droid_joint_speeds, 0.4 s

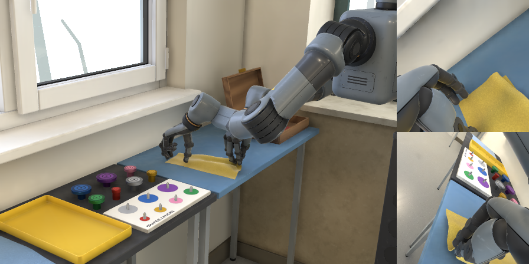R joints 45 14 -76 96 44 -51 2, 388 204 33, 0 1 -100, 9 100 1, 0, tips 15 38 124, 23 46 123, 6 49 125, -14 43 56. L joints 10 52 -36 103 15 -56 60, 566 305 26, 1 0 -100, -98 -20 -1, 48, tips 17 -14 124, 26 -79 125, 6 -79 125, -13 -40 67. Torso joints 658. Base. Camera -543 1459 618, 63 -71 -30, -74 -67 3

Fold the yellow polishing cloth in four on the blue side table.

[0.01, -0.01, 0.00, -0.02, 0.01, 0.00, -0.01, 1.00, 0.000, 0.000, 0.000, 0.000, 0.000, 0.000, 0.000, 0.000, 0.000, 0.000, 0.000, 0.000, -0.01, -0.04, -0.03, -0.09, -0.04, 0.08, 0.00, 0.50, 0.000, 0.000, 0.000, 0.000, 0.000, 0.000, 0.000, 0.000, 0.000, 0.000, 0.000, 0.000, -0.001, 0.000, 0.000, 0.000]
